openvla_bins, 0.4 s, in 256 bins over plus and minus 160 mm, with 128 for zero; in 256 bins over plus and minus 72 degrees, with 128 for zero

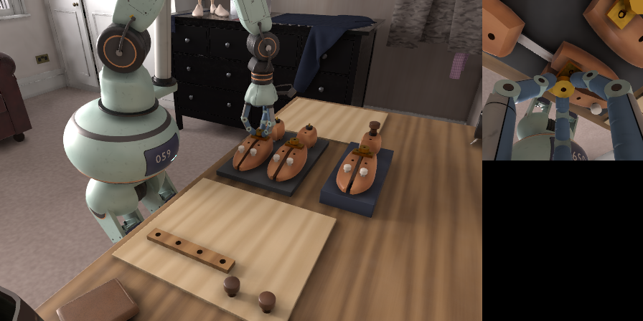R 58 -92 1063, 0 87 49, -39 45 -80, 21, tips 0 -17 146, 16 10 146, -17 10 146. Base. Camera 538, 0 -87 -49

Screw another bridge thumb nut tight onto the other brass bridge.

129 128 126 128 184 160 11 128 128 128 128 128 128 128 128 128 128 128 128
